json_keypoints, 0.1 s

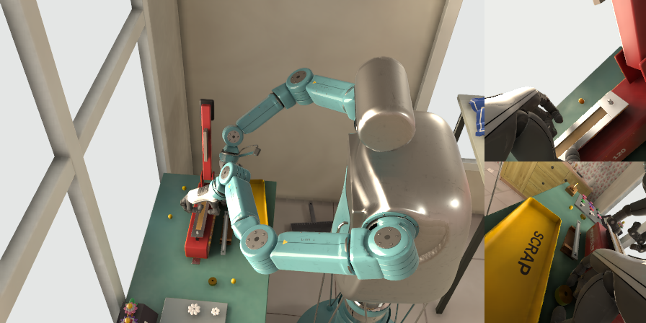R 479 -233 798, 0 0 -100, 17 99 0, 21, tips 16 22 106, 17 72 108, 6 43 74. L 546 -92 881, 3 0 -100, -100 0 -3, 27, tips 16 -18 107, 16 -77 108, 6 -44 74. Base. Camera 309 914 2119, 8 -71 -70, -99 -11 0
{"right": {"points": [478.6, -233.0, 917.7, 475.1, -253.2, 797.7, 482.2, -212.5, 797.8], "thumb": [16.5, 21.6, 106.3], "index": [16.5, 72.4, 107.8], "middle": [6.3, 43.3, 73.9]}, "left": {"points": [542.8, -91.6, 1000.6, 522.1, -91.6, 880.1, 569.6, -91.4, 881.3], "thumb": [16.0, -17.6, 106.5], "index": [16.0, -76.6, 108.0], "middle": [6.1, -43.6, 74.2]}, "base": [0.0, 0.0, 0.000]}

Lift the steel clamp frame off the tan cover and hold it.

{"right": {"points": [478.3, -232.9, 917.9, 474.9, -253.2, 797.9, 481.9, -212.3, 798.0], "thumb": [16.4, 21.7, 106.2], "index": [16.5, 72.1, 107.9], "middle": [6.3, 43.6, 73.8]}, "left": {"points": [542.8, -91.6, 995.7, 522.1, -91.7, 875.2, 569.6, -91.5, 876.4], "thumb": [15.9, -17.7, 106.5], "index": [15.6, -76.7, 108.0], "middle": [6.2, -43.6, 74.3]}, "base": [0.0, -0.3, -0.001]}
